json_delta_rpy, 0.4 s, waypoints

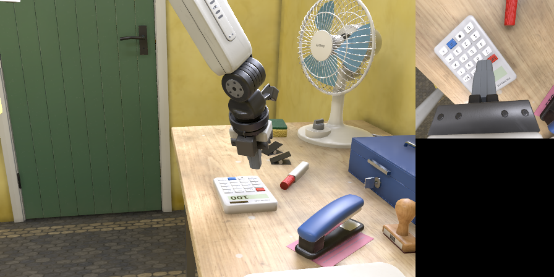R 630 73 75, 23 35 -91, 85 -52 1, 0. Camera 437 -625 352, 14 94 -30, 99 -14 0

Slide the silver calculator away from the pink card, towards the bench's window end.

{"arm": {"position": {"x": -17.8, "y": -11.6, "z": 0.0}, "rotation": {"roll": 0.1, "pitch": 0.3, "yaw": 1.5}}}
